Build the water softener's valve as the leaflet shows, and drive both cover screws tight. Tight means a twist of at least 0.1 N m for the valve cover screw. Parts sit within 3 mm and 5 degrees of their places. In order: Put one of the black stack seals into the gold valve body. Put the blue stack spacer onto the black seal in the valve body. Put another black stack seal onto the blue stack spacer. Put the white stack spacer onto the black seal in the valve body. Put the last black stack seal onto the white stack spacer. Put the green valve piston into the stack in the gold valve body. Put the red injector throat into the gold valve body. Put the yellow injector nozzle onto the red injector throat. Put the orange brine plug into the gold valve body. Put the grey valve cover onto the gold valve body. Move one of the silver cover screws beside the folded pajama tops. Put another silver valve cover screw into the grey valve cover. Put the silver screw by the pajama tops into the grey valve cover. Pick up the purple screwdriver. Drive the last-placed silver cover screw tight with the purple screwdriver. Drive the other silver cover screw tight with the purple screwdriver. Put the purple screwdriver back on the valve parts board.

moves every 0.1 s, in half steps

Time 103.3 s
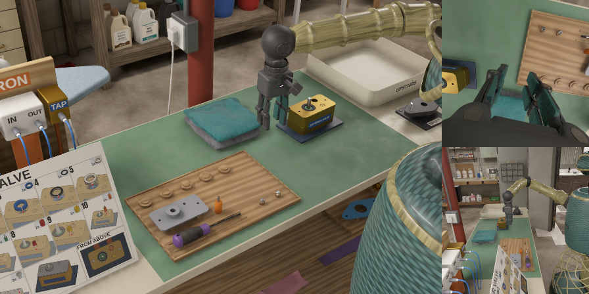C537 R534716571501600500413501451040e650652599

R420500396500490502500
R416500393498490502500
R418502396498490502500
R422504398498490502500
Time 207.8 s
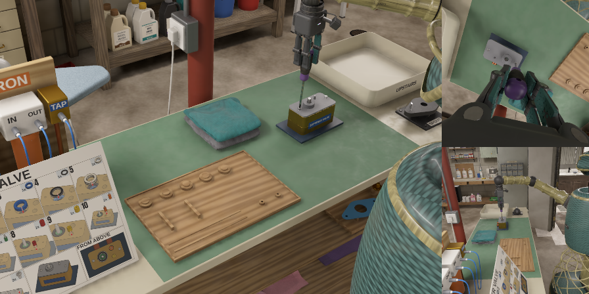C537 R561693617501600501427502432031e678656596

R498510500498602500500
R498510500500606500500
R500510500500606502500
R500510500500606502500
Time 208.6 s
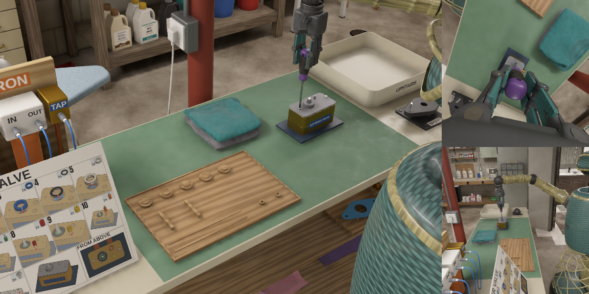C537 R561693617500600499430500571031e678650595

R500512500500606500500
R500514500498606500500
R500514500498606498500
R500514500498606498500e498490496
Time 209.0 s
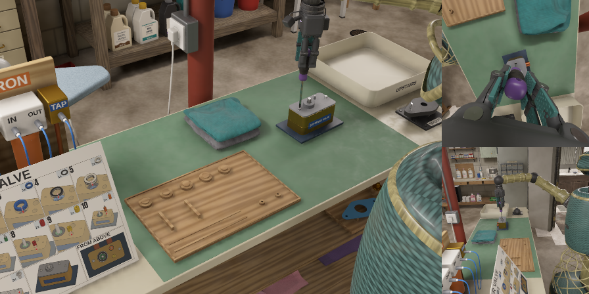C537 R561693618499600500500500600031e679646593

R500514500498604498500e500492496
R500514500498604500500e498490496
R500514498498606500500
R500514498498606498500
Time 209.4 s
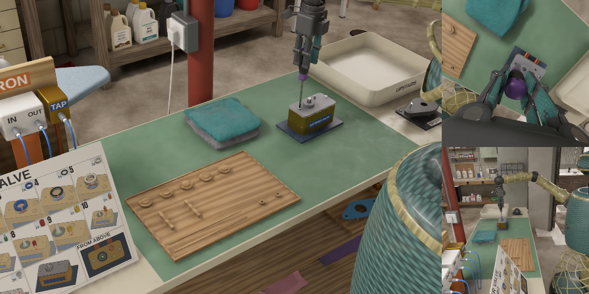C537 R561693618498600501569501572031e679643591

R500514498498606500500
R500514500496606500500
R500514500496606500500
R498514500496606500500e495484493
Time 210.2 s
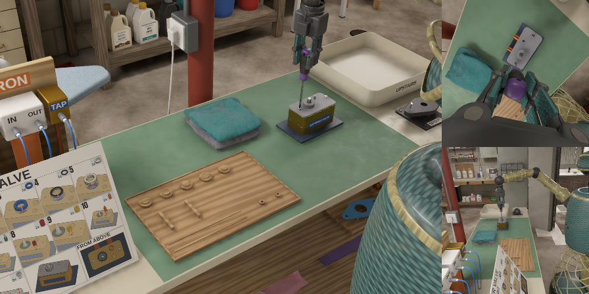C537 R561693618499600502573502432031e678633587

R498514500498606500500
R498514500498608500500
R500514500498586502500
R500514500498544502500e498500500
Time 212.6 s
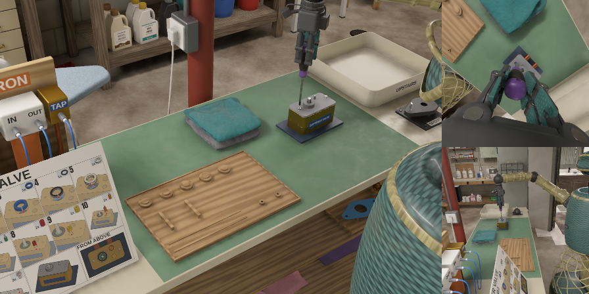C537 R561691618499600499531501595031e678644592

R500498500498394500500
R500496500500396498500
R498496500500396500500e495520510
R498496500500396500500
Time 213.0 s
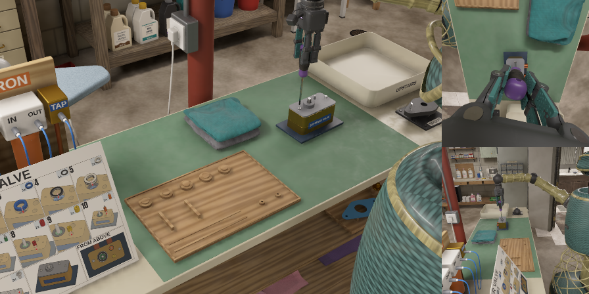C537 R561690618500600499464501593031e678647593

R500498500498396500500
R500498500500394500500
R498496498500394500500
R498498498500394498500e495518508
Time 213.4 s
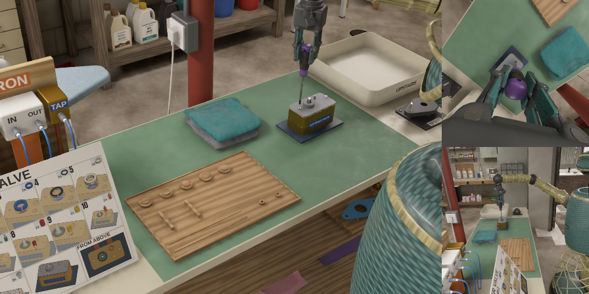C537 R561690619501600499405501532031e677650595

R498500498500394498500
R500500500500412500500
R500498500500452500500
R500498498500486500500
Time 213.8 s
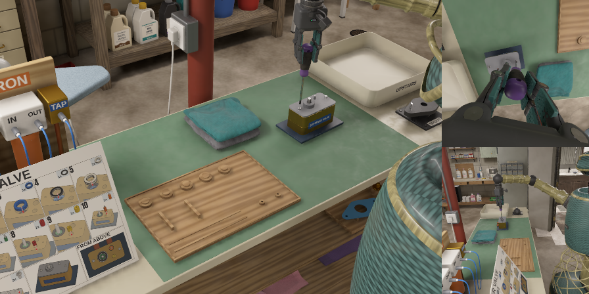C537 R561690619501600500402501482031e677653596

R498498498
hold
R498498498500500500500
hold
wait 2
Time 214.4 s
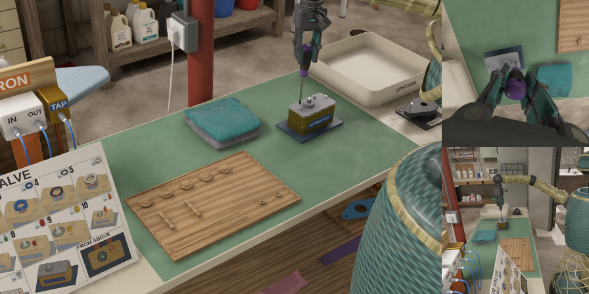C537 R561690619501600500402501482031e677653596

R501506494
R501512492502500500500
R501512494
R500510496
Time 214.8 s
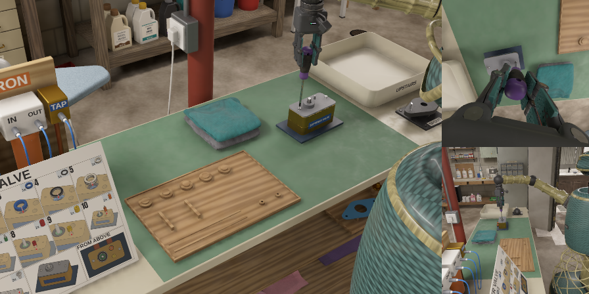C537 R561692618501600501402501482031e677654596

R500510498
R500510498500502500500
R500510498500512500500
R498512500500530500500
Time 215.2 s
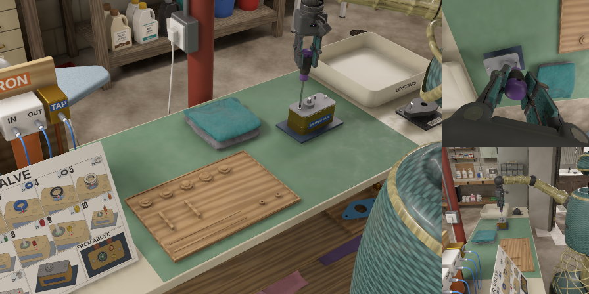C537 R561693617501600502401501485031e678654596

R498514502498562500500
R498514502498588500500e500498500
R500514500500602500500
R500514500500604500500
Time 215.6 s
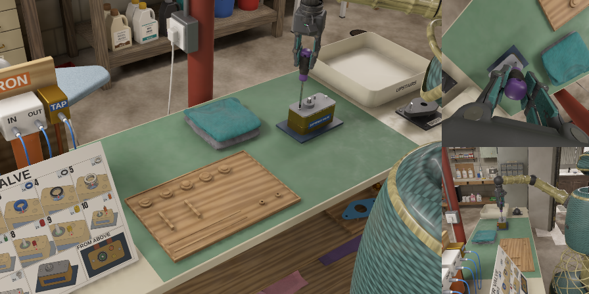C537 R561693617501600501409501541031e677652595

R500514500500604500500
R500514500500606500500
R500514500500606500500
R500514500498606500500e500496498
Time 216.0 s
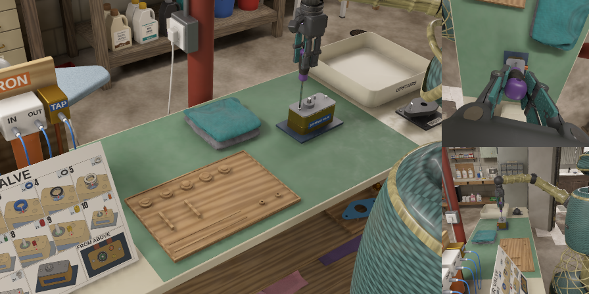C537 R561693617500600500463500593031e678648594

R500514500498604498500
R500514500498604498500
R500514500498606500500
R500514500498606500500
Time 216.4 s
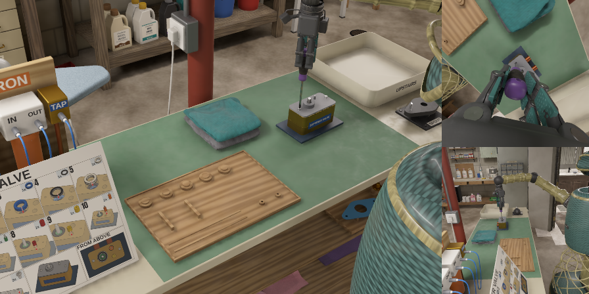C537 R561693618500600500538500592031e678645592

R500514500496604500500
R500514500496604500500
R500514498498606500500e500490496
R500514498498606500500
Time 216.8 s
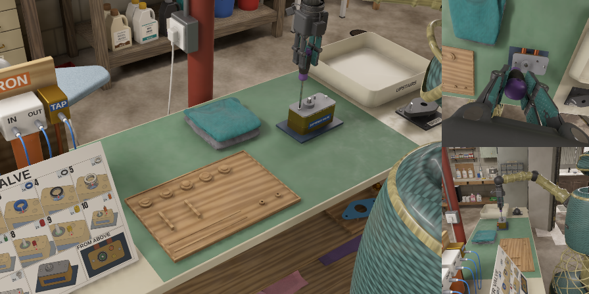C537 R561693618499600500588501548031e679641591

R500514498496604500500
R500514498496604500500
R498514498496606500500
R498514500498606500500
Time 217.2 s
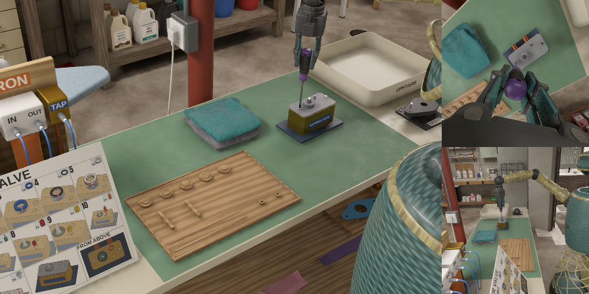C537 R561693617499600501594502465031e678636588

R500514500498606502500e499486492
R500516500498606502500
R500516500498606500500
R498516500498604500500
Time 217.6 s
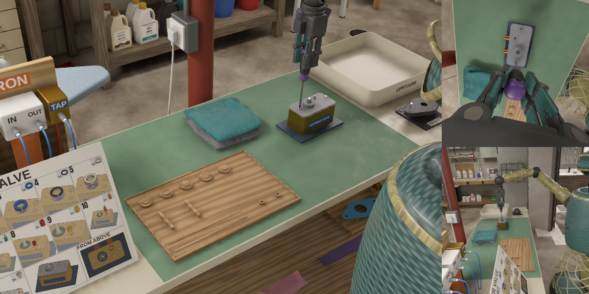C537 R561693618498600502542502409031e678631586

R500514500498570500500
R500514500496528500500
hold
hold
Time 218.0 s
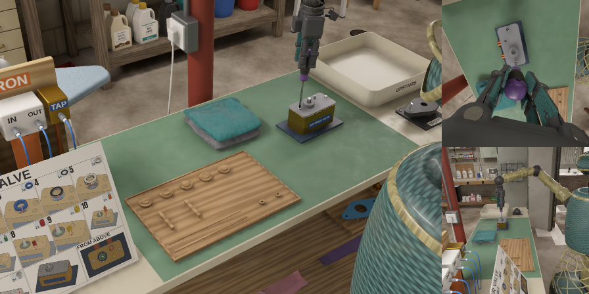C537 R561693618499600502512502401031e677628584

R500506498498496500500
R500498498496484500500
R500496500496450500500
R500494500496416498500e504530517
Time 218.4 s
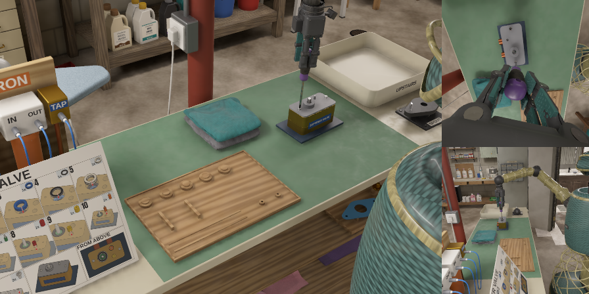C537 R561693618499600501529501404031e677629585

R500496500498400500500
R500498502500396500500
R500498500500394500500
R498496498500394500500
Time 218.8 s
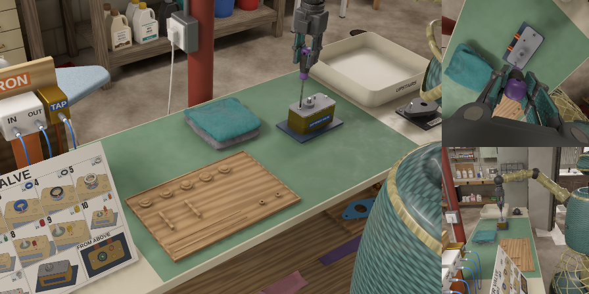C537 R561692618499600500587501451031e678635588

R498496500500396500500e501526512
R500498500500396500500
R500498500498394500500
R500496500498394500500
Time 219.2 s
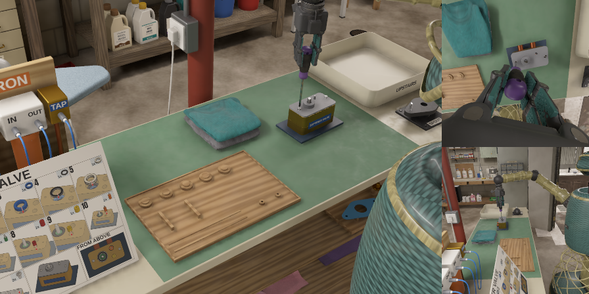C537 R561692618499600499597501526031e678640590

R498496500500396500500e497522512
R500498500500396500500
R500498500500394500500
R500498500500394500500
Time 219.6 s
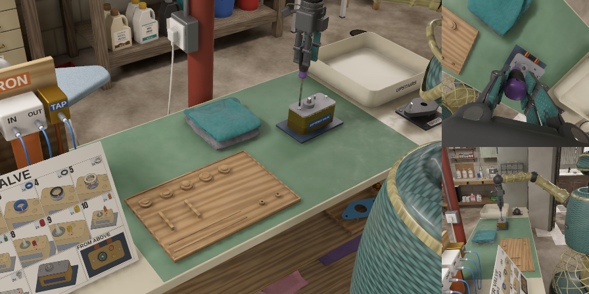C537 R561691618500600498551501586031e678644592

R498496500500394500500e495520510
R498496500500396500500
R500498500498396500500
R500496500500394498500
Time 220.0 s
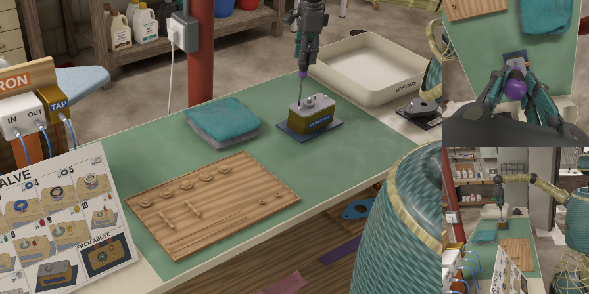C537 R561691618501600499475501597031e677648594

R500496500500396498500
R498496500500394500500e497520508
R500498500498394500500
R500500500498396500500
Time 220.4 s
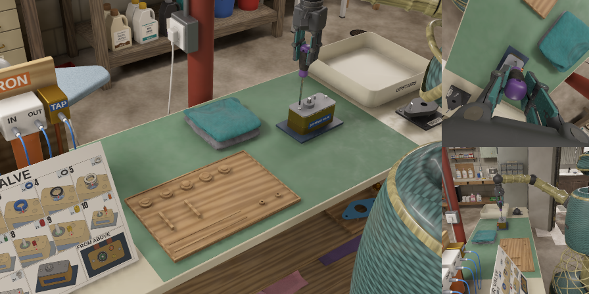C537 R561690619501600500414501551031e677651595

R498498498500396500500
R498498496500398500500
R500498498500430500500
R500498500500470500500
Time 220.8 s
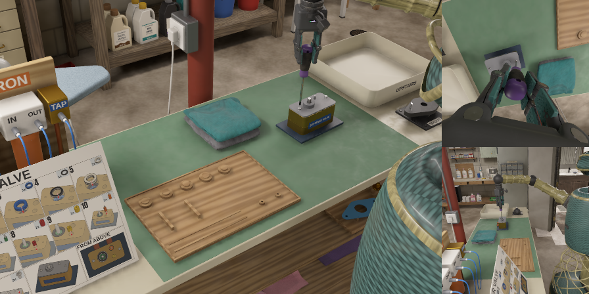C537 R561690619501600501401501486031e677653596

hold
hold
hold
hold
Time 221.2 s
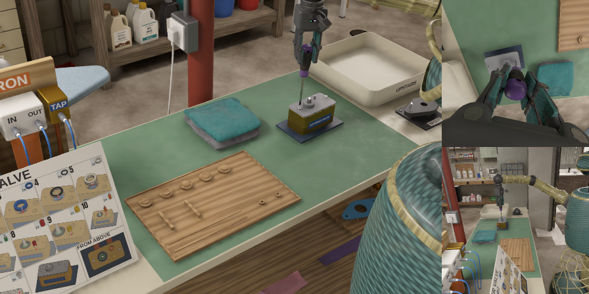C537 R561690619501600501401501483031e677653596

R499506494502500500500
R499512492504500500500e506512503
R501512494
R500512498
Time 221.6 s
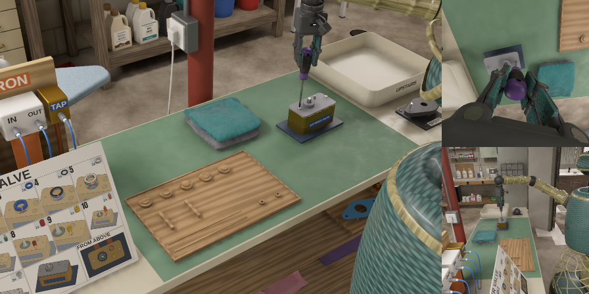C537 R561692618500600503401501483031e678655596

R500512498
R500510498500502500500
R498512500500512500500
R498514502500530500500
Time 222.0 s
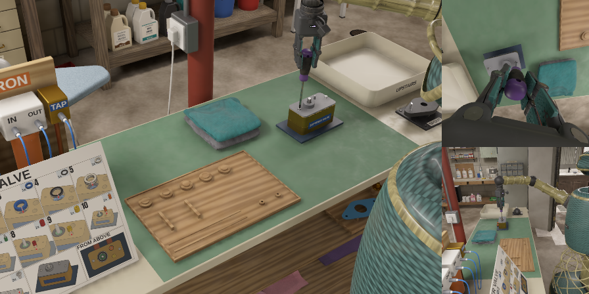C537 R561693617501600503401501490031e678655596

R498516502500560500500
R500516500500588502500
R500516500500602502500
R498516502500604500500
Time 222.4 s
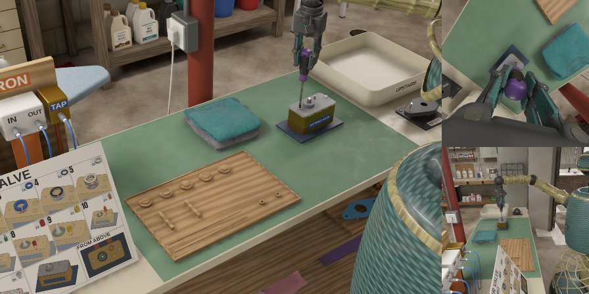C537 R561693617502600502414500551031e678652595

R498516502500606500500e496492498
R498516502500608500500e498494498
R500516502500610500500e500494498
R500516502500610500500
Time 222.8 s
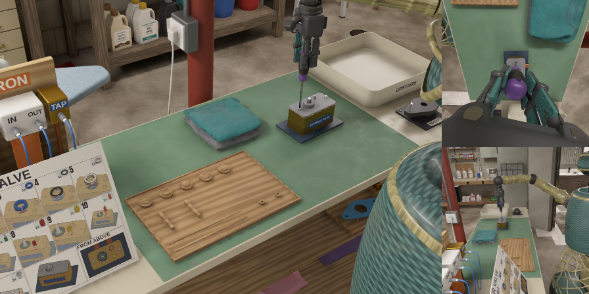C537 R561693618502600500476500597031e677649595

R500516500500610500500
R500516500500610500500
R502516500498610500500
R502516502498610500500
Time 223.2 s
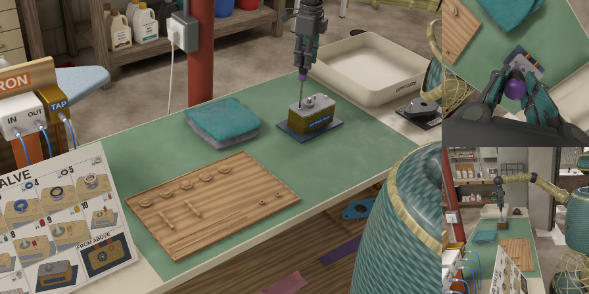C537 R561693618501600499553500585031e677645593

R500516500498608500500e500492496
R500516500498610498500e500494496
R500516500496610500500
R500516500496610500500
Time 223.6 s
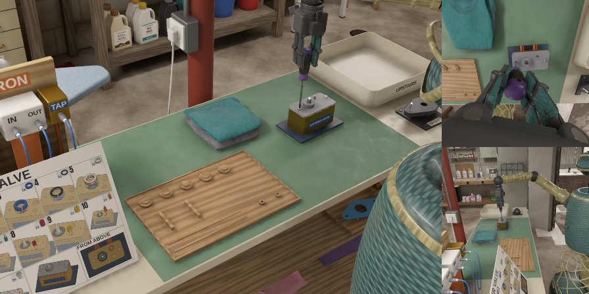C537 R561693618499600498598501521031e678642591

R500516498498608500500
R498516498498608500500
R498516498498606500500
R500516498498604502500e503486494
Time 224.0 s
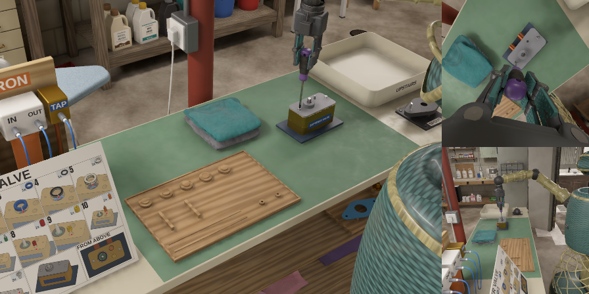C537 R561693618498600500584501446031e678637589

R500516498498604502500e505488494
R500516500498604502500e501484492
R498516500498604502500
R498516500498586500500
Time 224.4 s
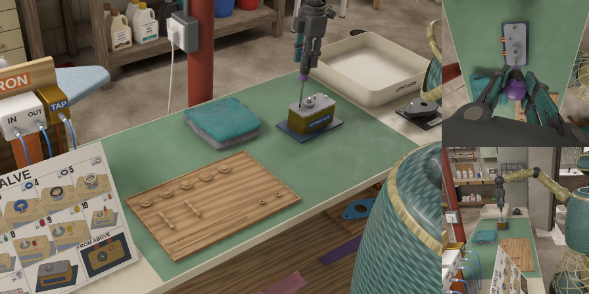C537 R561693618497600501524502403031e679632586

R500516500498546500500
R500516500
hold
hold
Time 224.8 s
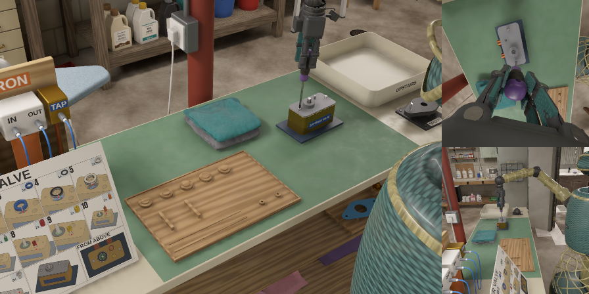C537 R561693618497600502513502401031e678630585

R500508500496496500500
R500500500496486500500
R500498500496452500500
R500496500498416500500
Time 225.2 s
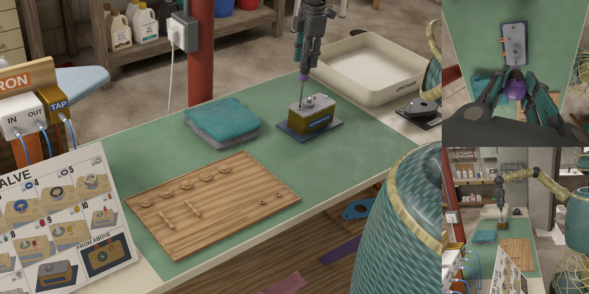C537 R561693618497600500537501407031e679631586

R498496500498398500500e500532516
R498496500498396500500
R500498500500396500500
R500496500500394500500
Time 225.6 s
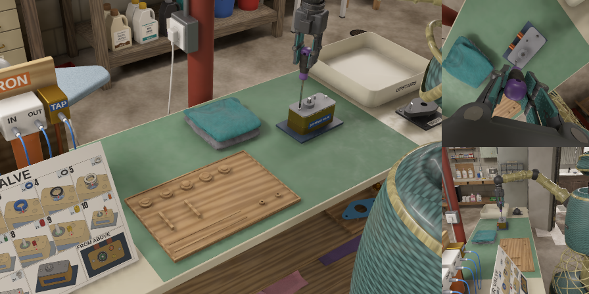C537 R561692618498600498591501459031e679637589

R498496500500394500500e495524514
R498498502500396500500
R500500502500396500500
R498496498500396500500
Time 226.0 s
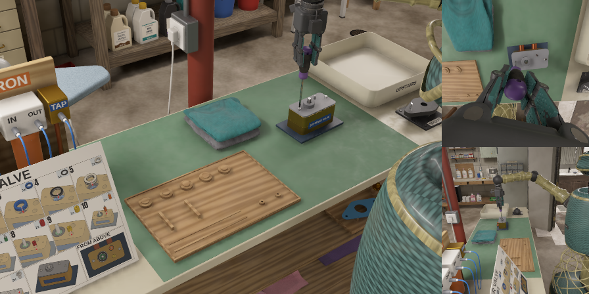C537 R561692619500600497594501535031e678642591

R498496498500394500500e493520511
R498496500500394498500
R498498500498396498500
R498496498498396500500
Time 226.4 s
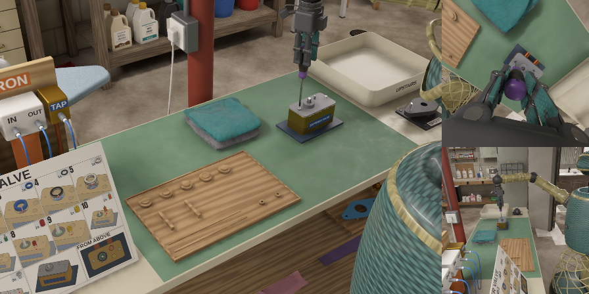C537 R561691619502600498542501591031e676645593

R498498498500394500500e499520508
R500496498500394500500
R500498500498396500500
R500498500498396500500
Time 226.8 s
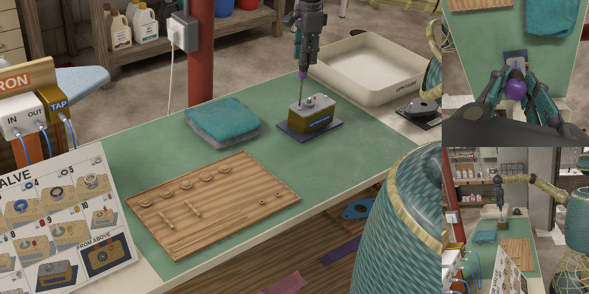C537 R561691619503600500475501597031e676648594

R500496498500394500500
R500496498500394500500e501520506
R500498500500396500500
R500500500500396500500
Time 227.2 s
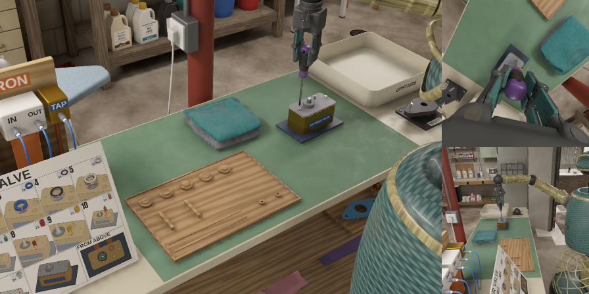C537 R561691619502600502410501543031e677652595

R500498498500394500500
R498498498500398498500
R498498498500430498500e502514504
R498498498500470500500
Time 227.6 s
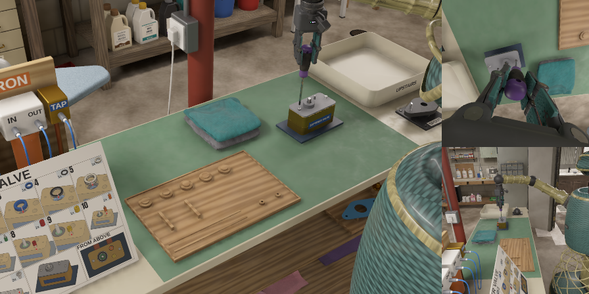C537 R561691618500600503401501484031e677654596

R500500500
hold
hold
R501504494
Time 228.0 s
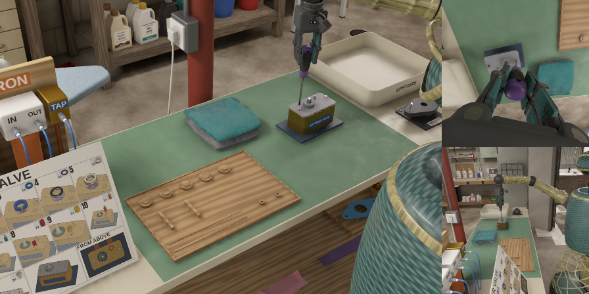C537 R561691619500600503401501483031e677655596

R501510492502500500500
R501514494
R500512498
R500510498
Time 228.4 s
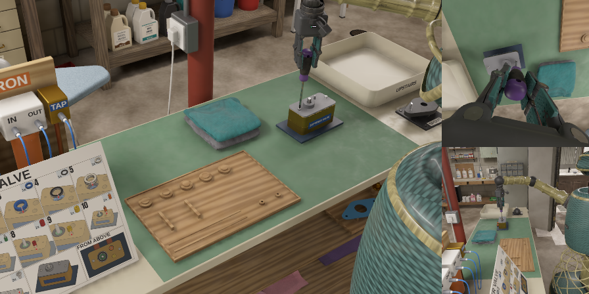C537 R561693618500600504401501483031e678656596

R498510498
R498514500500512500500
R498516502500530500500
R498516502500562500500
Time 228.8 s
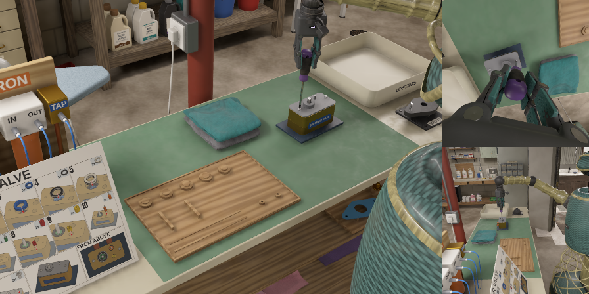C537 R561693617501600504400501493031e678655596

R500518500500588502500
R500518500500602502500
R498518502500604500500e494494499
R498518502498606500500e492496501
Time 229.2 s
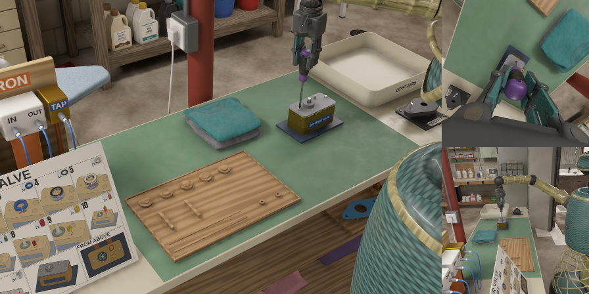C537 R561693617503600503425500566031e677652595

R498518502498608500500e494492499
R498518502500608500500e496490498
R498518502500608500500e496492498
R500518502498608500500
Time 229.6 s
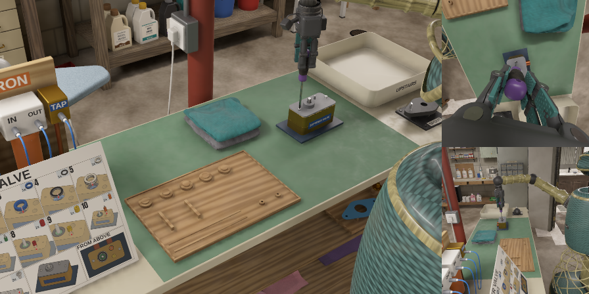C537 R561693618503600500495500600031e676649595

R500518502498610500500
R502518502498610500500
R500518502498610500500
R500518502498610498500
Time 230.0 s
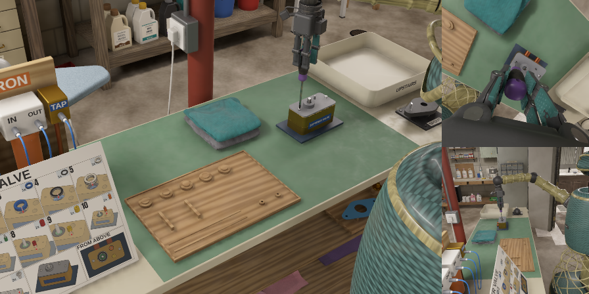C537 R561693618502600498568500573031e677646593

R500518500498610498500e504494496
R502518500498610500500
R502518500498608500500
R502518500496610500500
